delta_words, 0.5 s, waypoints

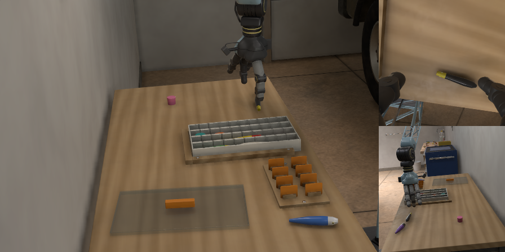R 160 630 1823, -3 100 9, -27 -9 96, 116, tips 0 -71 176, 30 125 157, 0 69 178, -30 125 157. Camera 723, -3 38 92, 100 7 0

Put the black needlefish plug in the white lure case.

R right 27 down 9 away 54 tipnear 2 cw 18 tipright 1 open 2t500499500i500500500m500501500r500500500
